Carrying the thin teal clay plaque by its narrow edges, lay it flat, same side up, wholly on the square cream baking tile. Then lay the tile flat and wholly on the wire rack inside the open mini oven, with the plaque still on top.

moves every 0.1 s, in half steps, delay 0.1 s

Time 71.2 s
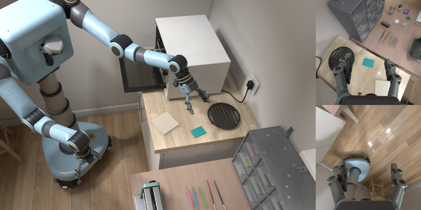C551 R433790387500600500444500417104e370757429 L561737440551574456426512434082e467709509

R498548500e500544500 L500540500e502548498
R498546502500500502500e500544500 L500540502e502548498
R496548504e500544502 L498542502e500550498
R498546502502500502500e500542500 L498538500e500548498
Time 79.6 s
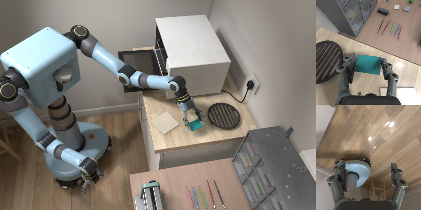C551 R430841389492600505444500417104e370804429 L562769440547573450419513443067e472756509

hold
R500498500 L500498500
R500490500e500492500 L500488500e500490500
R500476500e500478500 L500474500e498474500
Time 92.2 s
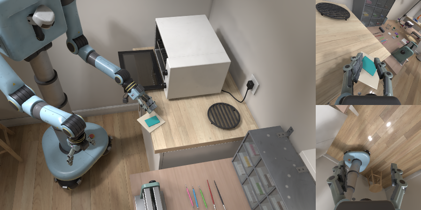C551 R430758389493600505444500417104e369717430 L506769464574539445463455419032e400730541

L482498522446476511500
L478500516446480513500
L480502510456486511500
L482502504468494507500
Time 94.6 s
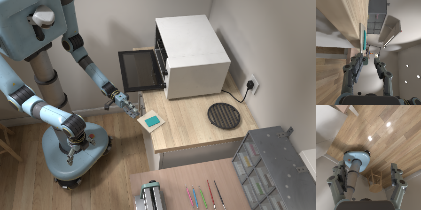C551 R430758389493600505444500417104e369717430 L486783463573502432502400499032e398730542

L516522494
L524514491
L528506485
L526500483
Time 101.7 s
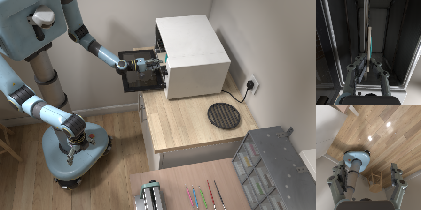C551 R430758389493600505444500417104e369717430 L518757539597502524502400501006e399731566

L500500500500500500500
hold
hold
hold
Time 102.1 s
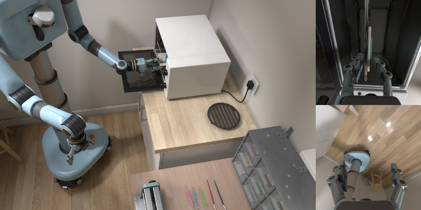C551 R430758389493600505444500417104e369717430 L518757539597503524503400501029e399731566

L492498498
L478498496
L466500499500500502500
L462506507500502504500
L466512519500502504500
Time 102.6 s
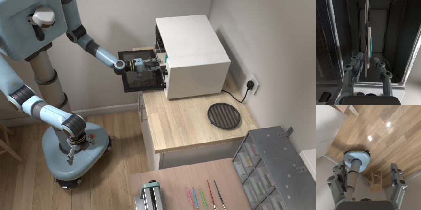C551 R430758389493600505444500417104e369717430 L512758539597504524504400501029e393730567

L477518534498504506500
L493516534498504506500
L508510522500502504500
L518504510
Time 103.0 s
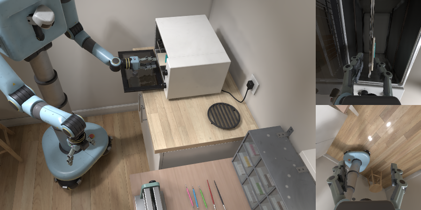C551 R430758389493600505444500417104e369717430 L510761545597508521508400502029e391729574

L524500505
L530498507
L536500509
L544500509
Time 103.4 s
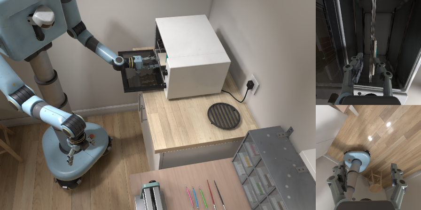C551 R430758389493600505444500417104e369717430 L515761546597508521508400501029e397729574

L548500509
L544500509
L534498509
L520500506
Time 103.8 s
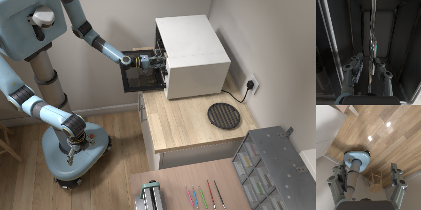C551 R430758389493600505444500417104e369717430 L525761548597508521508400501030e406729574

L508500502
hold
hold
hold
L492496498
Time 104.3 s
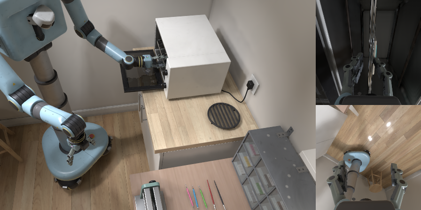C551 R430758389493600505444500417104e369717430 L527761548597508521508400502029e407729574

L482494496
L464492491
L446490487500500500521
L430492484
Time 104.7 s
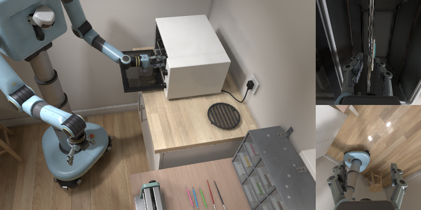C551 R430758389492600505444500417104e369717430 L517759546597509521509400502034e400729574

L422494482
L420494482
L424494482
L442496487
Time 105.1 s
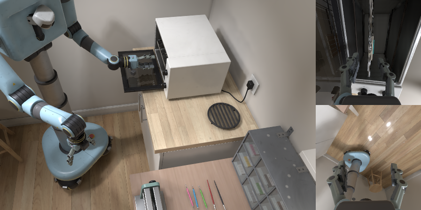C551 R430758389492600505444500417104e369717430 L502759543597509521509400502050e384728573

L462496491
L482498496
hold
hold
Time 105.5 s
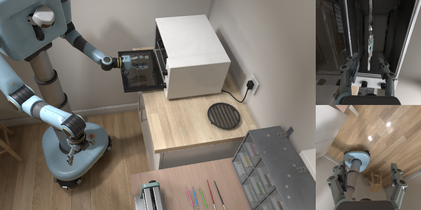C551 R430758389493600505444500417104e369717430 L497758542597509521509400502050e379728571

hold
hold
hold
hold
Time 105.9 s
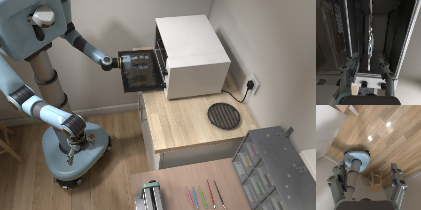C551 R430758389493600505444500417104e369717430 L497758542597509521508400502050e379728571

hold
hold
hold
hold
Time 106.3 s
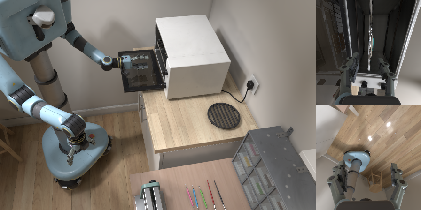C551 R430758389493600505444500417104e369717430 L497758542597509521508400502050e379728571

done
